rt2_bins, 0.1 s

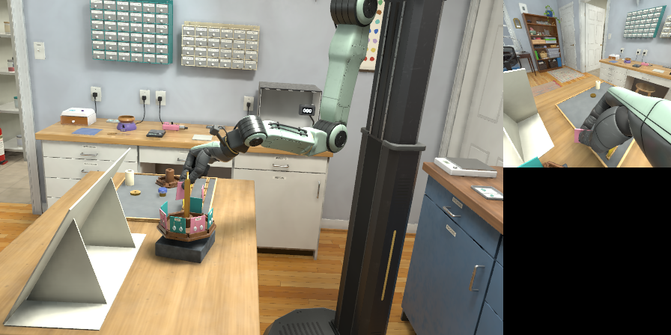R 592 125 152, 53 20 -82, 37 -93 1, 0, tips 20 46 148, 23 62 150, 8 54 76, -14 51 67. Base. Camera 639 1330 601, -19 -93 -31, -98 18 6

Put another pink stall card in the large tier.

0 131 142 129 129 127 119 255 128 128 128 128 128 128 128 128 128 128 128 128 128 128 128
